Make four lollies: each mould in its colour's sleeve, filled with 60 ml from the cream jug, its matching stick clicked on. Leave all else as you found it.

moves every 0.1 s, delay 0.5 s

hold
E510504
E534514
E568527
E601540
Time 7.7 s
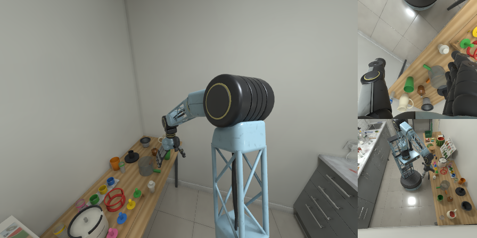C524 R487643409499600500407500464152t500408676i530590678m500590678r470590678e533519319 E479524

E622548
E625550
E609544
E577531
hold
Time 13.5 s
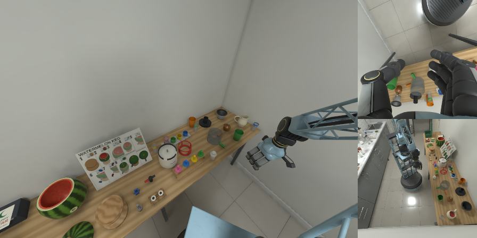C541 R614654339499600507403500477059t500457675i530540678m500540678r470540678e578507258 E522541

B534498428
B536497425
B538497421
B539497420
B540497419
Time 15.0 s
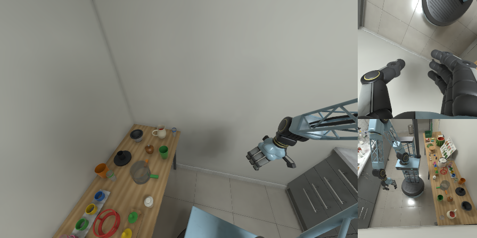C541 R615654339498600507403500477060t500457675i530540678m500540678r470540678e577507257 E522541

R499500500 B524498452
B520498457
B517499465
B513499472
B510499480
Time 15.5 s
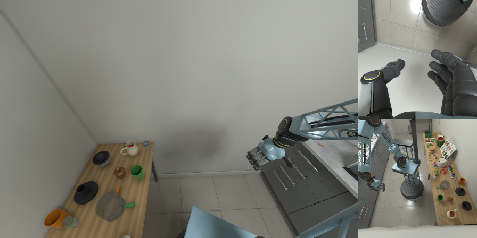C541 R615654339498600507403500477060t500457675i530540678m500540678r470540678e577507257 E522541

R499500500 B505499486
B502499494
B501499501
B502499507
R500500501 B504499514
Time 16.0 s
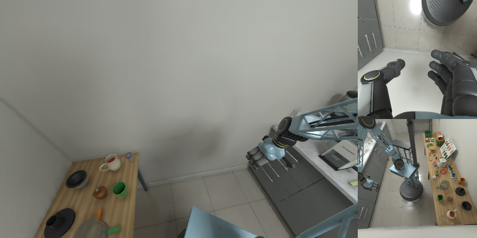C541 R614654339498600507403500477060t500457675i530540678m500540678r470540678e578507258 E522541

B506499521
B507499528
B509499535
R499500500 B510499540
B512500546
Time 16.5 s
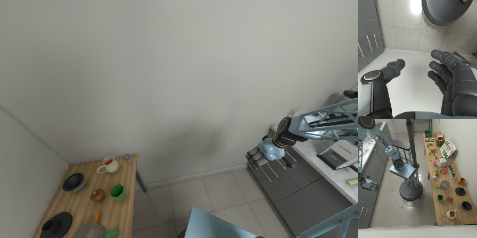C541 R614654339498600507403500477060t500457675i530540678m500540678r470540678e579507258 E522541

B513500552
B515500557
B516500562
B518500567
R499500501 B519500572
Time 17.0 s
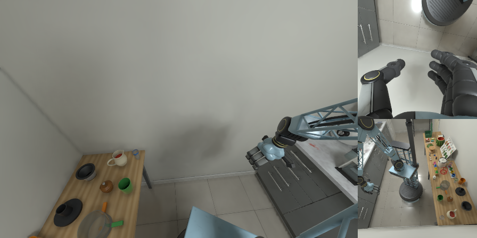C541 R614654340498600507403500477060t500457675i530540678m500540678r470540678e579507257 E522541

B520501577
B520501582
B521501585
R500499500500499500500 B522501587
R500500500 B523502590
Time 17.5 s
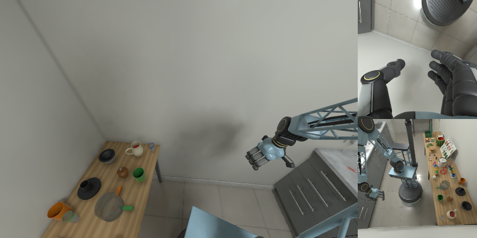C541 R614654340499600507403500477060t500457675i530540678m500540678r470540678e579507257 E522541

B524502593
B524502593
B524502594
B524502595
B525502595
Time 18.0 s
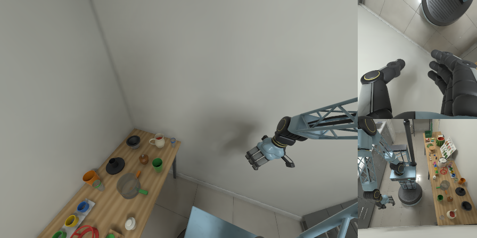C541 R614654340498600507403500477060t500457675i530540678m500540678r470540678e579507257 E522541

B525502594
B525503593
B524503592
B523503589
B522503586
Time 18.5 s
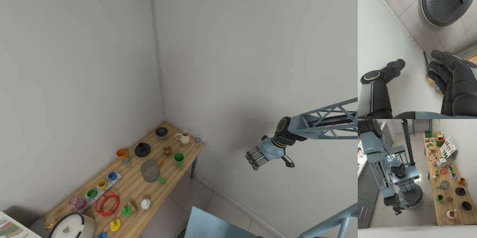C541 R614654340498600507403500476060t500457675i530540678m500540678r470540678e579507257 E522541

B522502582
B522502578
B521502575
B520502573
B518502568
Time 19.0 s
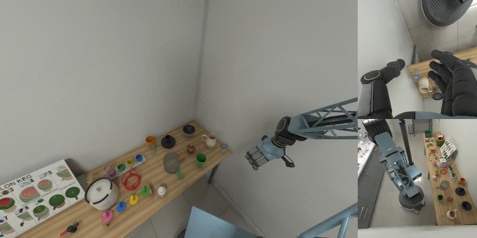C541 R614654340498600507403500476060t500457675i530540678m500540678r470540678e579507257 E522541

B517502563
B516502558
R500499499 B515502552
B513502547
R501500499 B512501541
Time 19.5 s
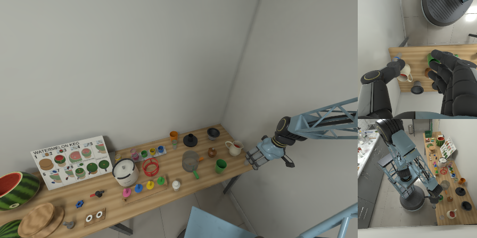C541 R614654340498600507403500476060t500457675i530540678m500540678r470540678e579507257 E522541

B510501536
R501500500500501500500 B509501531
B507501526
B506501520
B504501514
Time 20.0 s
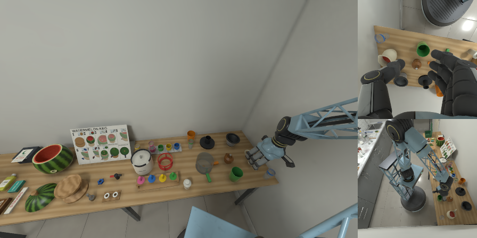C541 R614654340499600507403500476060t500457675i530540678m500540678r470540678e579507257 E522541

R501500499 B502501509
hold
hold
hold
hold
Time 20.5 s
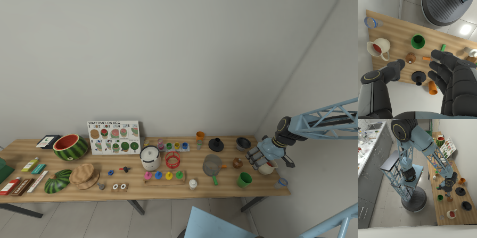C541 R614654340499600506403500477060t500457675i530540678m500540678r470541678e579507258 E522541

R501486500 B500500500
R505473499500501500500
R516470497500503500500
R529478495500506500500
R544490494500510500500
R552499492500513500500
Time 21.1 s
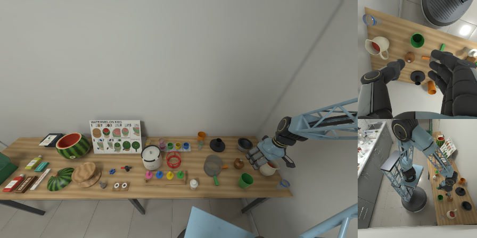C541 R614654339499600507403500477060t500457675i530540678m500540678r470540678e579507258 E522541

R555507491500514500500
R555512491500514500500
R553517491500514500500
R550521492500514499500
R547528492500514499500
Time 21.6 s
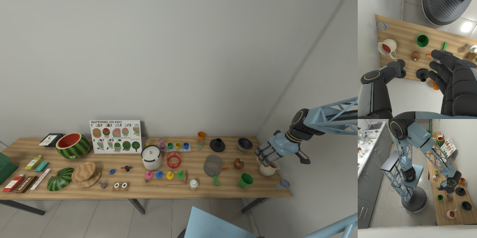C541 R625643338499600507401500485060t500457675i530541678m500541678r470541678e576506254 E522541

R543534493500514499500
R537541494500514499500
R531546495500513499500
R524550496500513499500
R519552498500514499500
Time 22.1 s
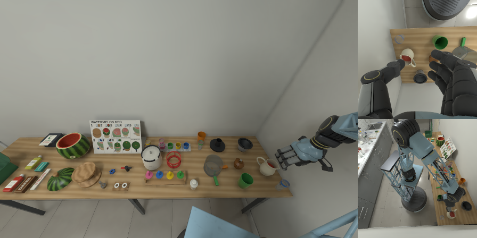C541 R653650333500600507401499510060t500457675i530541678m500541678r470541678e592510260 E522541

R512554498500513499500
R507553499500510499500
R503545499500506499500
R501533500
R499518500501501499500
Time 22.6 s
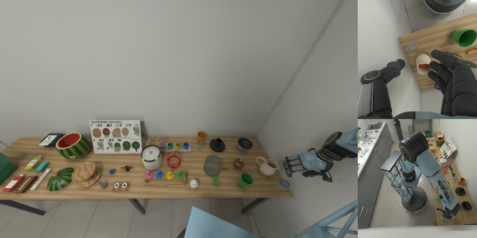C541 R671671330501600506406499534060t500457675i530541678m500541678r470541678e612519270 E522541

hold
hold
hold
R501506501t500501500i500499500m500499500r500499500
R502514500i500500501m500500501r500500501
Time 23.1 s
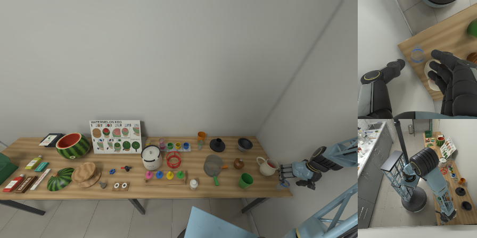C541 R675695330503600506412500548060t500457675i530541678m500541678r470541678e625531280 E522541

R502520500t500504500i500498500m500498500r500498500
R502521499t500501500i500499500m500499500r500499500
R501518499t500501500
R500515499t500504500i500497500m500497500r500497500
R500510500t500501500i500499500m500499500r500499500
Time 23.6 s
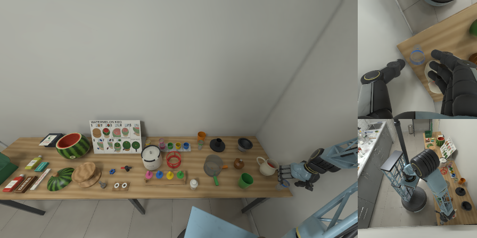C541 R675697330503600507412500548060t500457675i530540678m500540678r470540678e626532281 E522541

R499505500t500504500i500496500m500496500r500496500
Rt500505500i500495500m500495500r500495500
Ri500495500m500495500r500495500
R500500500t500505500i500495500m500495500r500495500
Rt500505500i500495500m500495500r500495500
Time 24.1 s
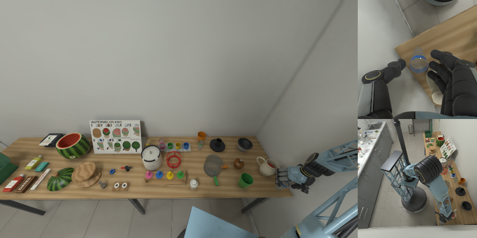C541 R676706330503600506412500548056t500460676i530539678m500539678r470539678e632538285 E522541

Ri500498500m500498500r500498500
R500498500t500507498i500497499m500496499r500497499
R499487501t500511497i500495499m500494498r500495499
R497474502
R488461506i500496499m500491498r500496499
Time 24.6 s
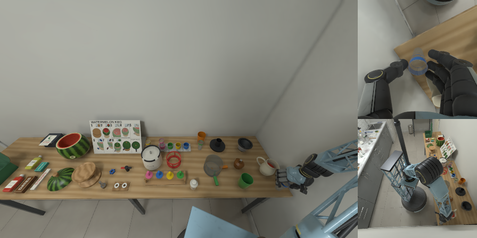C541 R676708330503600506412500548044t500465676i530533678m500533678r470533678e632538285 E522541

R478457512t500506499m500491499
R466461519t500504500i500499500m500492499r500499500
R459468523t500502500i500501501r500501501
R455476525t500501500i500502501m500493499r500502501
R453480526t500501500i500502501m500494499r500502501
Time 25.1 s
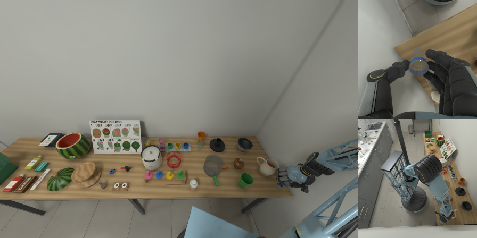C541 R675703330503600506412500548038t500471675i530527677m500533678r470527677e629535283 E522541

R451485526t500501500i500502500r500502500
R451486527t500500499i500502500m500495499r500502500e468491510
R451489527t500500499
R451490528m500496499
R451493527t500502500m500495499
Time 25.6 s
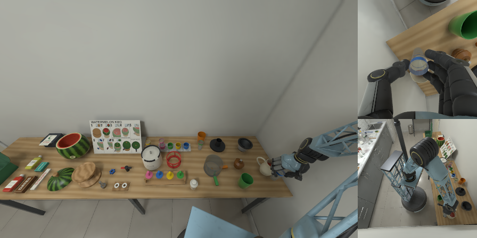C541 R659685339504600507412500548039t500471676i530526677m500533679r470526677e612523281 E522541

R450494527t500505500i500498500m500494499r500498500
R450494528t500508498i500497499m500493498r500497499
R450495528t500507498
R450496528500500500500t500505499i500499500m500494499r500499500
R450497527t500502500i500501501m500495499r500501501
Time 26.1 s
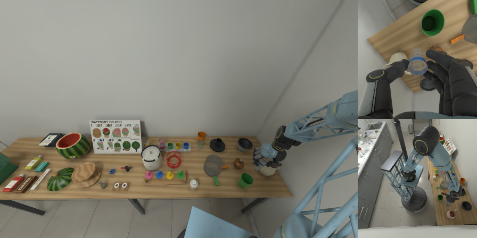C541 R633678353504600506412500548040t500468675i530528678m500532679r470528678e596519286 E522541

R450498528
R450498528t500501500i500501501m500495499r500501501
R450498528i500501500r500501500
R449499527t500501500m500496499
R450500527i500501500r500501500
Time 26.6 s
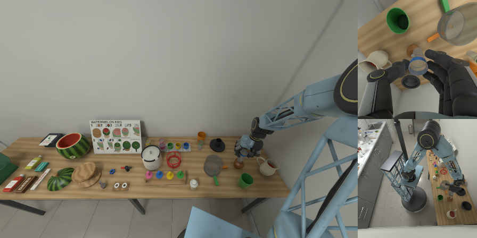C541 R608675367504600506412500548039t500470675i530526677m500532679r470526677e584518291 E522541

R450500528
R450500528
R449501528
R450503527
R450504528e474513521
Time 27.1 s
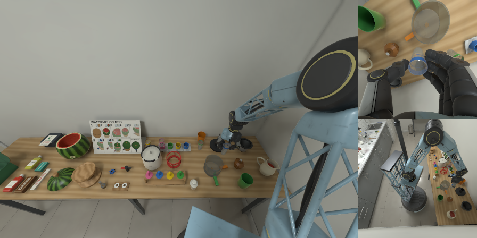C541 R582674381504600506412500548040t500469676i530527678m500532679r470527678e573520299 E522541

R450505527e474515521
R450507527
R451510527
R452513527
R454519526
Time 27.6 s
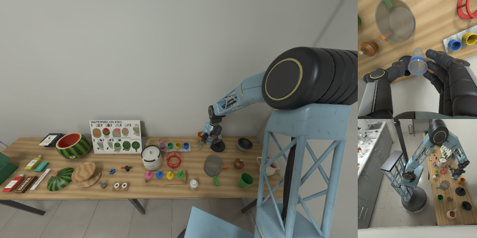C541 R556675395504600506412500548040t500468676i530528678m500532679r470528678e563525309 E522541

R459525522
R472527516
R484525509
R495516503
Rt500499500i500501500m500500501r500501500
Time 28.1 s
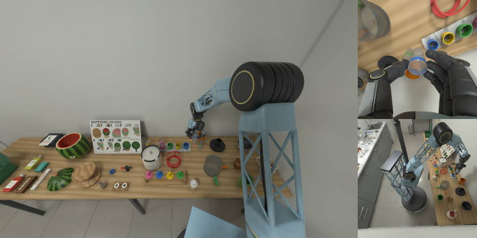C541 R530679409503600506412500548040t500468676i530528678m500532679r470528678e550535321 E522541

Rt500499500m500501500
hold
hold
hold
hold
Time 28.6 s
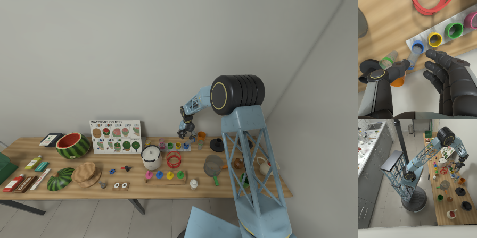C541 R517691416503600506412500548036t500469676i530528678m500529678r470528678e542545330 E522541

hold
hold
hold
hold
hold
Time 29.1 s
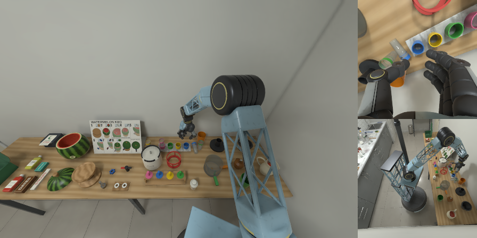C541 R517691416503600506412500548037t500469676i530529678m500529678r470529678e542545330 E522541

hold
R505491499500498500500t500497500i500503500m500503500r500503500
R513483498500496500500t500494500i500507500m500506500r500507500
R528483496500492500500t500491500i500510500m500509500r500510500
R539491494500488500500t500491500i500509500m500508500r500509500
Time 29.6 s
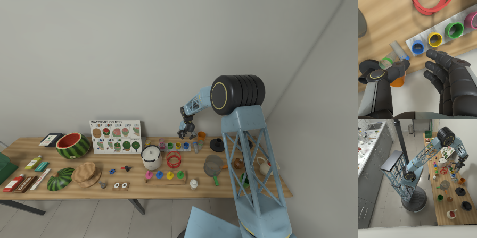C541 R517691416503600506412500548038t500469676i530529678m500529678r470529678e542545330 E522541

R546499495500486500500
R547505494500485500500m500503500
R544513494499486500500
R537520495499487500500
R524523497500491500500
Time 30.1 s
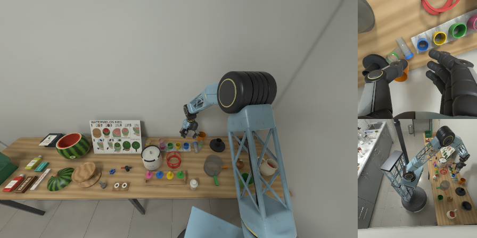C541 R525686415503600507409500541051t500462676i530537678m500537678r470537678e547542328 E522541

R512522498500495500500
R503513499
R501505500
hold
hold
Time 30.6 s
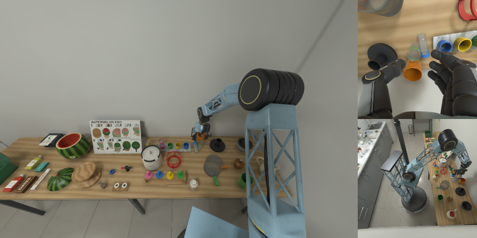C541 R546692413501600507402500517059t500458676i530540678m500540678r470540678e562541327 E522541

R500511500t500502500i500498500m500498500r500498500
R501522500i500499500m500499500r500499500
R502527499t500506499i500497500m500498500r500497500
R502523500t500503500m500498500
R501515499t500505500i500494500m500494500r500494500
